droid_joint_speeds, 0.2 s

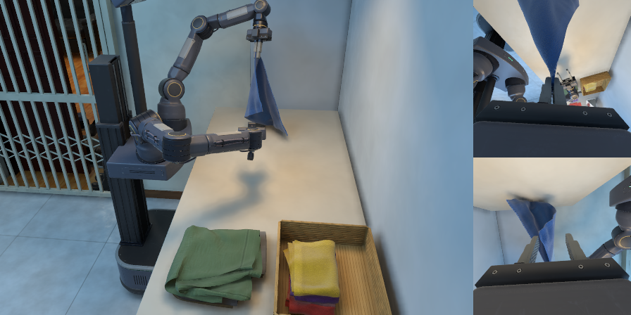R joints 49 63 66 94 -4 56 88, 476 -68 188, -11 94 -31, -99 -11 0, 50. L joints 30 27 52 55 -10 106 80, 478 230 420, -6 -52 -85, 90 -40 18, 3. Torso joints 484. Base. Camera 592 -1581 973, -10 85 -52, 99 11 -1

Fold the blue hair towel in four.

[0.00, 0.01, -0.01, 0.00, -0.01, 0.00, -0.01, 0.54, 0.23, -0.17, 0.32, -0.06, 0.44, -0.01, 0.40, 1.00, 0.006, 0.000, 0.000, 0.00]
